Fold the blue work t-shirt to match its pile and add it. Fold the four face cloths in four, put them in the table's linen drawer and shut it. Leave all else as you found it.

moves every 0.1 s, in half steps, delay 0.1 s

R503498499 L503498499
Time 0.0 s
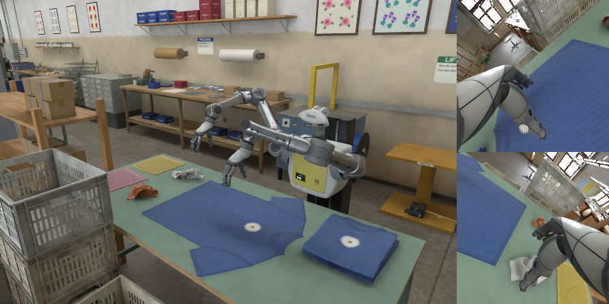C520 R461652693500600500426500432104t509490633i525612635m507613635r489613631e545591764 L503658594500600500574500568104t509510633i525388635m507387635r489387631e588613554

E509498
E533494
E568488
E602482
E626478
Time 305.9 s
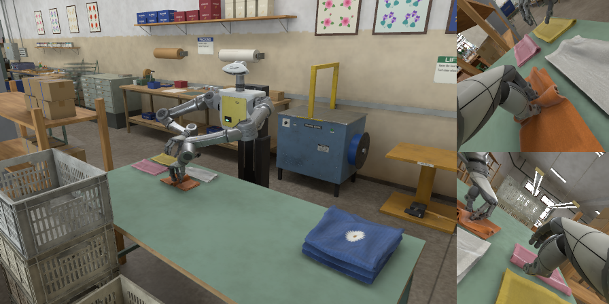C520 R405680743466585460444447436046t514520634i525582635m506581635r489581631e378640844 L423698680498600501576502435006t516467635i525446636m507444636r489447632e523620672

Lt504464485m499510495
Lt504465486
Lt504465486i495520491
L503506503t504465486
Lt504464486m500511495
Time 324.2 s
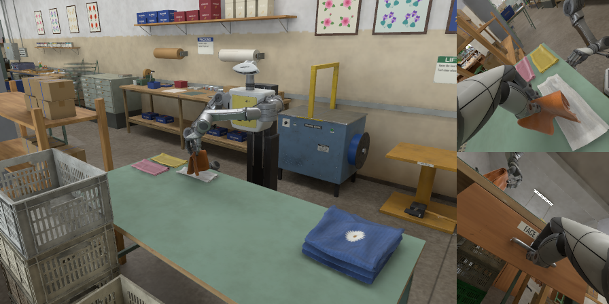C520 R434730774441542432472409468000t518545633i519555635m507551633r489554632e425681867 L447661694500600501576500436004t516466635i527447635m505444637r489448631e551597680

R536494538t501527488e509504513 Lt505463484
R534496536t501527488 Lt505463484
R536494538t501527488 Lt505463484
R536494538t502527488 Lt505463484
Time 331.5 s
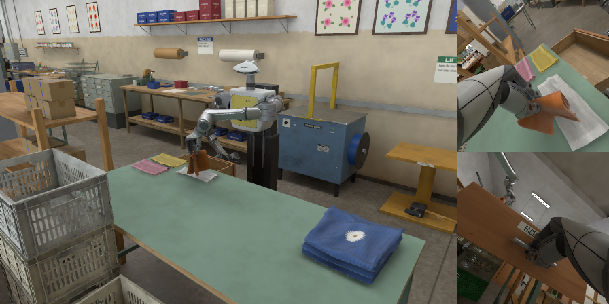C520 R473730818440542432472409469000t518544633i523553635m505548633r489552631e455684905 L447661695500600501576500436004t516465635i527447635m505444637r489448631e551598680

Rt499496500i503504502m500502501 Lt505463484
Rt499496500i501504501m500502501r500502500 Lt505463484
Rm500502501 Lt505463484
Rt500497500i500502499m500504500r500503500 Lt505463484
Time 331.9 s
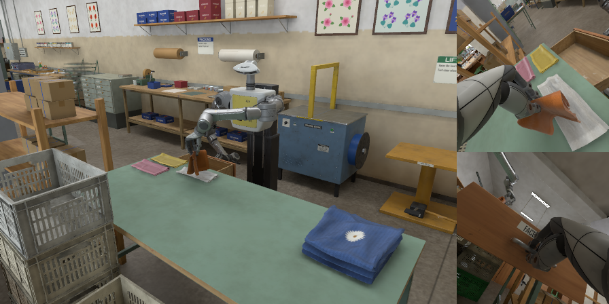C520 R473730818440542432472409469000t517540632i526557636m504550634r489554631e455684905 L447661695500600501576500436004t516465635i527447635m505444637r489448631e551598680

Rt499495501i500508500m499511502r500512501 Lt505463484
Rt498491501i500511500m500516502r500513500 Lt505463484
Rt498489501i500512500m500517502r500509500 Lt505463484
Rt498489501i500511500m501513501r500508500 Lt505463484
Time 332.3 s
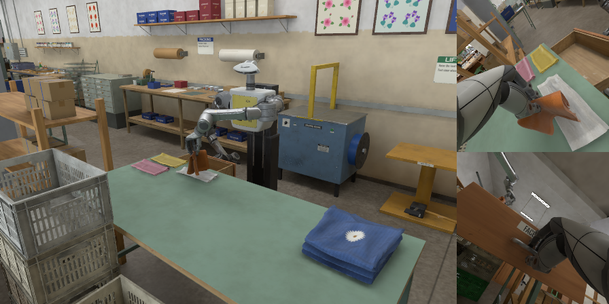C520 R473730818440542432472409469013t516534633i525565636m504561636r489564631e455684905 L447661695500600501576500436004t516465635i527447635m505444637r489448631e550598680

Ri500508500m501509499r500505500 Lt505463484
Rt500497500m502505499r500508500 Lt505463484
Rt500501500r500505500 Lt505463484
Rt500502500i499500500m501500500 Lt505463484
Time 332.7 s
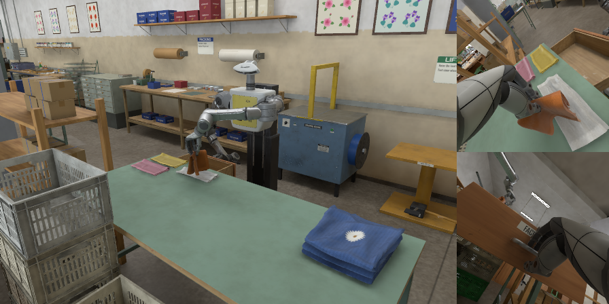C520 R473730818440542432472409469035t514524634i525575636m505575635r489572631e455684905 L447661695500600501576500436004t516465635i527447635m505444637r489448631e551598680

Lt505463484
Lt505463484
Lt505463484
Lt505463484
Lt505463484
Lt505463484
Lt505463484
Lt505463484
R504500502 Lt505463484
R512496511 Lt505463484
R520492520 Lt505463484
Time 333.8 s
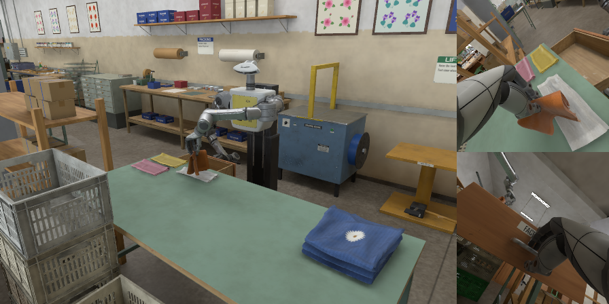C520 R474730819440542432472409469034t514526634i524576635m506575635r489576631e455684905 L447661695500600501576500436004t516465635i527447635m505444637r489448631e550598680

R525486526500498500500 L503498500t505463484
R525480526 Lt505463484
R522464528503500497500 Lt505463484
R516446528506500495500 L501500502t505463484
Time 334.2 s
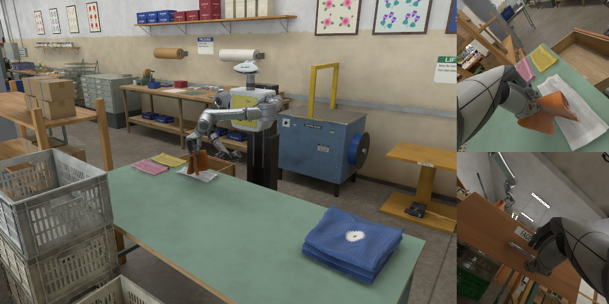C520 R478727823441542431472409468034t514526634i524576635m506575635r489576631e457683908 L447661695500600501576500436004t516465635i527447635m505444637r489448631e551598680

R506428519508500493500 Lt505463484
R497418505509500492500 Lt505463484
R490414498511500491500 Lt505463484
R488418495509500492500 Lt505463484
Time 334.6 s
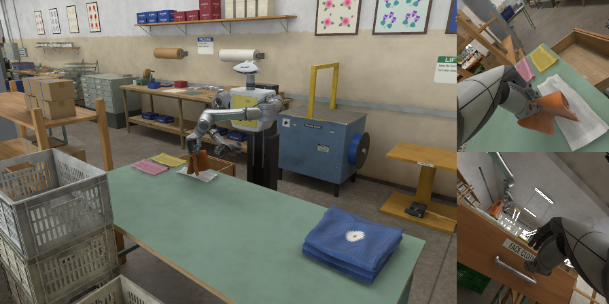C520 R479715827443549434468413463034t514526634i524576635m506575635r489576631e454675915 L447661695500600501576500436004t516465635i527447635m505444637r489448631e550598680

R490446495505500496500e475476508 Lt505463484
Lt505463484
Lt505463484
Lt505463484
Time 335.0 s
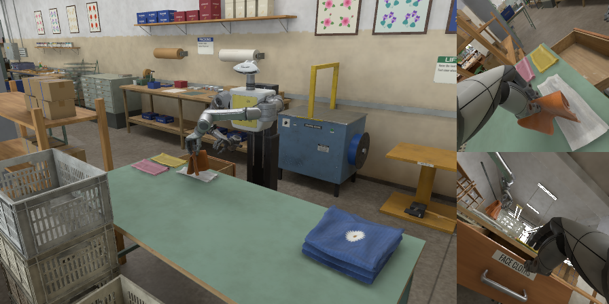C520 R477704826445555437464416459034t514526634i524576635m506575635r489576631e449670918 L447661695500600501576500436004t516465635i527447635m505444637r489448631e550598680

R501498502500500500500 Lt505463484
Lt505463484
Lt505463484
R503500500 L503498500t505463484
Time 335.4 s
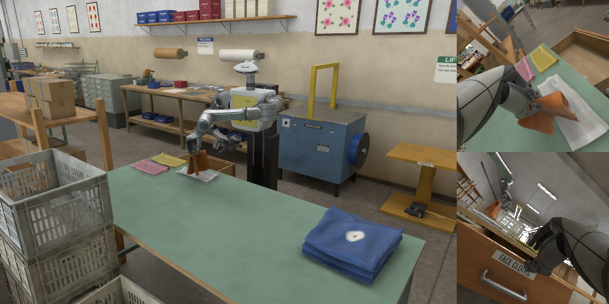C520 R477704826445555437464416459034t514526634i524576635m506575635r489576631e449670918 L447661695500600501576500436004t516465635i527447635m505444637r489448631e550598680

Lt505463484
Lt505463484
L503498500t505463484
Lt505463484
R496490495502500499500t499496500i501504500m500504500r500504500 Lt505463484
R485474489505500496500t499493500i500507500m500508500r500508500 Lt505463484
R471462475508500493500t499492500i500508500m500508500r500508500 Lt505463484
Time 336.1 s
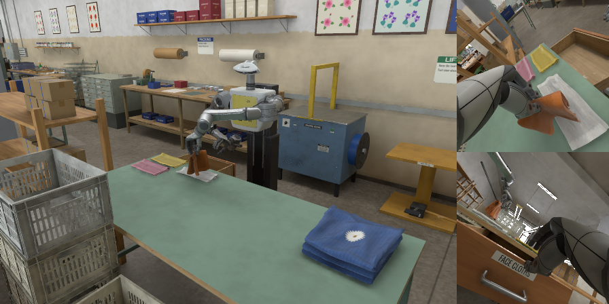C520 R477703825445555437463417458038t514524634i525578635m506578635r489578631e449670918 L447661694500600501576500436004t516465635i527447635m505444637r489448631e551598680

R459462462508500493500 Lt505463484
R450468448508500493500m500502500 Lt505463484
R440472441506500495500 Lt505463484
R438476438506500495500e451494465 Lt505463484
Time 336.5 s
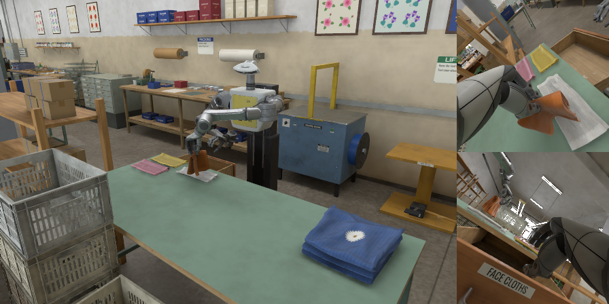C520 R468696817448562441459422453051t513517634i525584635m506584635r489585631e443666917 L447661694500600501576500436004t516465635i527447635m505444637r489448631e551598680

R436476436506500495500e449494462 Lt505463484
R439476436508498493500e452494463 Lt505463484
R443476441508500493500e456494464 Lt505463484
R446476444508500493500 L504496502t505463484
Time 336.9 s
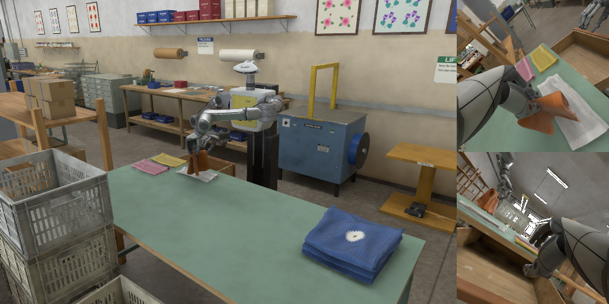C520 R455692804452568444456426449051t513517634i525584635m506584635r489585631e434665910 L447661694500600501576500436004t516465635i527447635m505444637r489448631e551598680

R446478444508500493500 L504496505t505463484
R446480444508500493500 L505498506t505463484
R443480444509500495500e456490453 L505498506t505463484
R443480444510500494500e454486450 L505498506498500501500t505463484
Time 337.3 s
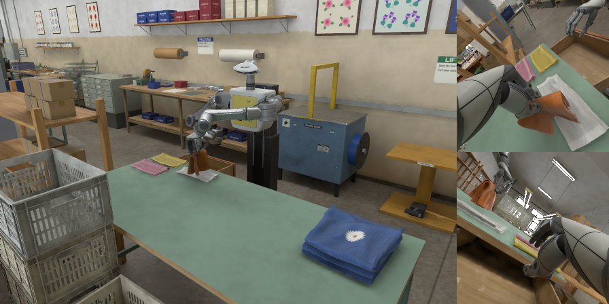C520 R443688792456573448452432445051t513517634i525584635m506584635r489585631e426664903 L447661695500600501576500436004t516465635i527447635m505444637r489448631e551598680

R444480442509500492500e454482450 L505498506t505463484
R444478442511500491500e455478449 L507498508t505463484
R443478444511502491500e454472447 L506498510t505463484
R440476443512500489500e453464449 L509498513t505463484
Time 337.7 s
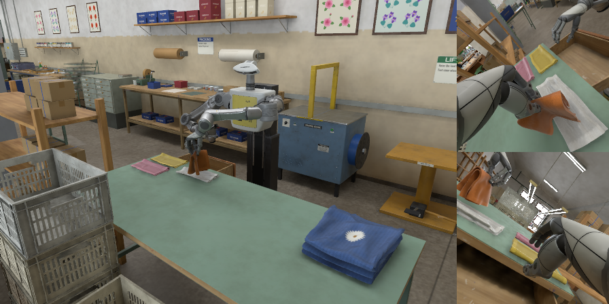C520 R432685781461580454448440440051t513517634i525584635m506584635r489585631e417660893 L448661696500600500576500436004t516465635i527447635m505444637r489448631e552597679

R439476442515498490500e450456448 L510498518t505463484
R437474443518498487500e450450448 L511500522499500498500t505463484
R437472443518498487500e453442449 L511498525t505463484
R439474445517496486500e458438455 L512500529t505463484
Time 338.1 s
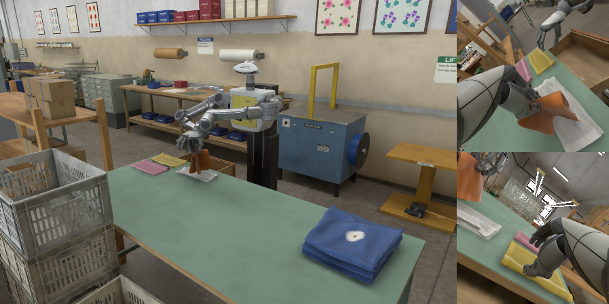C520 R419681769469588463444452433051t513517634i525584635m506584635r489585631e407651883 L450661700500600499576499436004t516466635i527447635m505444637r489448631e553596679

R440476449517496486500e462436456 L515500532499500498500t505463484
R442478452518494487500 L516502537t505463484
R443478456518490487500 L516502539t505463484
R445480461518484487500 L517504547499502498500t505463484
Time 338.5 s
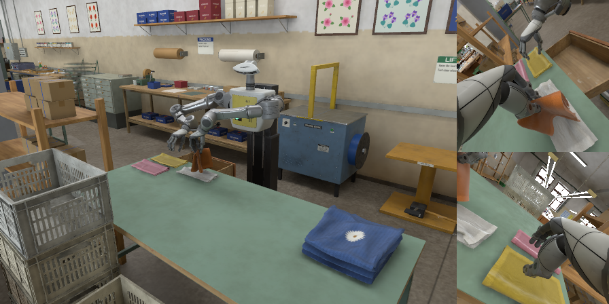C520 R409678760478593472443464426051t513517634i525584635m506584635r489585631e399639875 L452662706501600498577498436004t516466635i527447635m505444637r489448631e554594679

R444482464518478487500 L519504555t505463484
R446482465518472490500 L518504564499502498500t505463484e493486504
R448484468516466491500 L521504567500502497500t505463484
R452486473513464494500 L519504568500502497500t505463484
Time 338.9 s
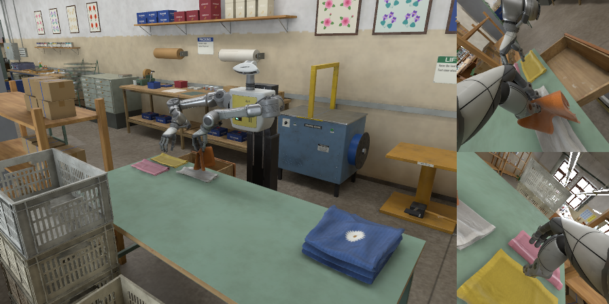C520 R397675752491598484455482413051t513517634i525584635m506584635r489585631e395625870 L455663718502600497576496435004t516466635i527447635m505444637r489448631e555592679

R456490477512466495500 L520506565499502498500t505463484
R463492482509468498500 L518506561499502498500t505463484
R468494485507468499500 L520506557499500498500t505463484
R472496490506466500500 L519504555499500498500t505463484
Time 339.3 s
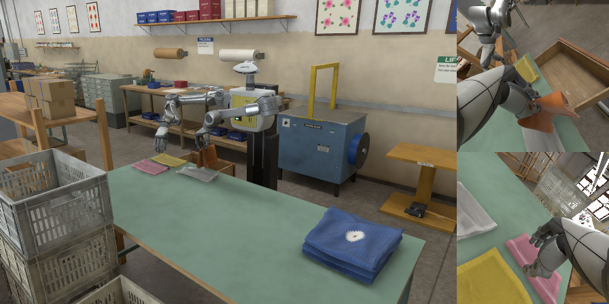C520 R389673748497599490474490404051t513517634i525584635m506584635r489585631e392615866 L458664729504600496575495434004t516466635i527447635m505444637r489448631e553590680

R475498490506466500500 L518504554499500498500t505463484
R477500491504466499500e495468467 L516504552497500497500t505463484e478496506
R479500491504466499500 L518504551t505463484e475496508
R481500493504466502500 L516504549499500498500t505463484e477502507
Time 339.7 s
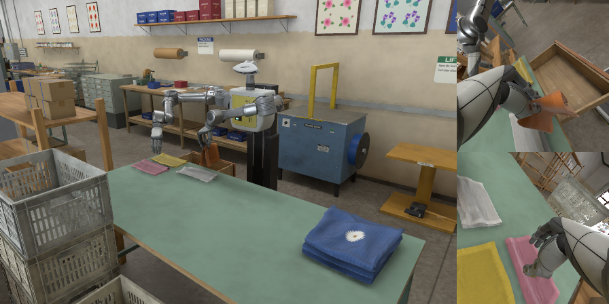C520 R383674746500600494501494400051t513517634i525584635m506584635r489585631e391608861 L462665742506600495575492435004t516466635i527447635m505444637r489448631e549590681

R482500495504466502500 L518506548499500498500t505463484
R482500495501466502500 L518506545499500498500t505463484
R482500492501464502500 L518508545499502498500t505463484
R482504492501464502500 L517510541499502496500t505463484
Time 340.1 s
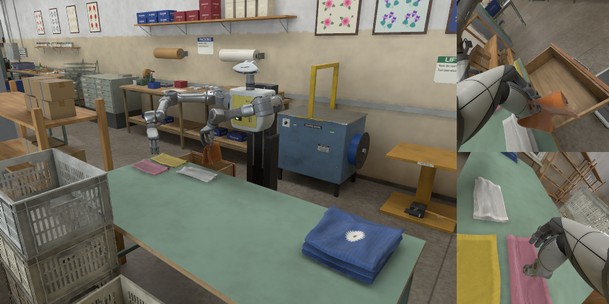C520 R379674744501600496525496403051t513517634i525584635m506584635r489585631e391606854 L465667751507600494575491435004t516466635i527447635m505444637r489448631e545591682

R482506492503464500500 L516514539497500497500t505463484
R482512492501466502500 L516520539497500497500t505463484
R482516492501466502500 L516526537497500497500t505463484
R482518492501466502500 L516528534t505463484
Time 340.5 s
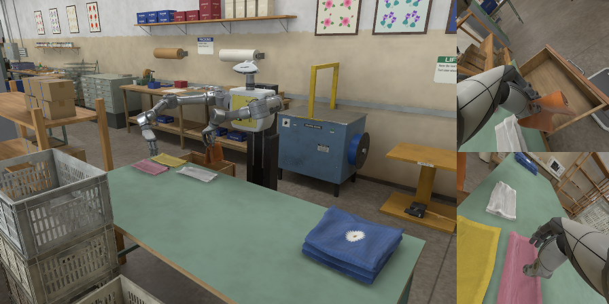C520 R374676743502600497548497413051t513517634i525584635m506584635r489585631e391611846 L468671759509599492575488435004t516466635i527447635m505444637r489448631e540594683

R485518492501468502500 L516528531497500497500t505463484
R488516492501474502500 L514526525t505463484
R490512495501478502500 L511524519t505463484
R495510497501484502500 L509516513499500498500t505463484
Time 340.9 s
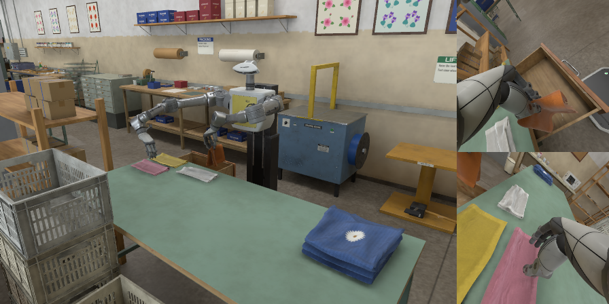C520 R371680741502600498566497425051t513517634i525584635m506584635r489585631e392617835 L470676765511599490574485435004t516466635i527448635m505445637r489448631e536601685

R499506498501490502500 L508510509t505463484
R500502500500496500500 L505504506t505462484
Lt505462484
L503500500t505462484
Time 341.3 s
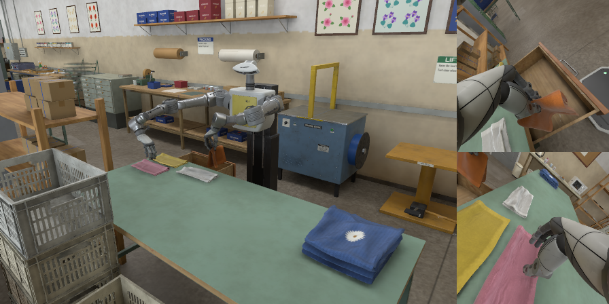C520 R370682741502600498571497429051t513517634i525584635m506584635r489585631e393618830 L471679766512599490574484435004t516466635i527448635m505445637r489448631e534604685

Lt505462484
Lt505462484
Lt505462484
Lt505462484
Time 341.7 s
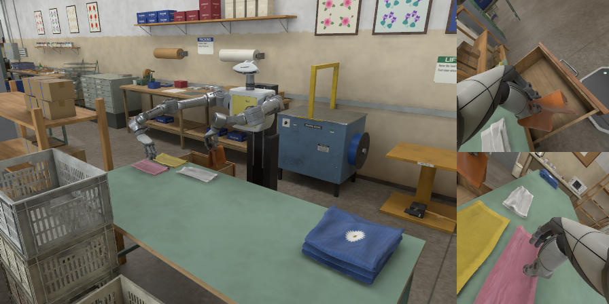C520 R370682741502600498570497429051t513517634i525584635m506584635r489585631e393618830 L471679766512599490574484435004t516466635i527448635m505445637r489448631e534604685

Lt505462484
Lt505462484
R506496500 Lt505462484
Lt505462484
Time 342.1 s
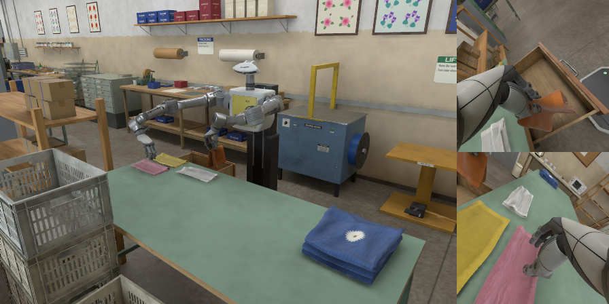C520 R370682741502600498570497429051t513517634i525584635m506584635r489585631e393618830 L471679766512599490574484435004t516466635i527448635m505445637r489448631e534604685

R504496502 Lt505462484
Lt505462484
Lt505462484
Lt505462484
Lt505462484
Lt505462484
L501500502t505462484
L501506502t505462484
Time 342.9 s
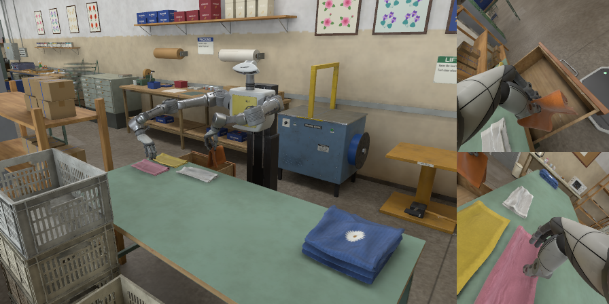C520 R370682741502600498570497429051t513517634i525584635m506584635r489585631e393618830 L471679766512599490574484435004t516466635i527448635m505445637r489448631e534604685

L500514503497500500500t505462484
L498520504496500498500t505462484
L498528507497500497500t505462484
L498534507496500495500t505462484
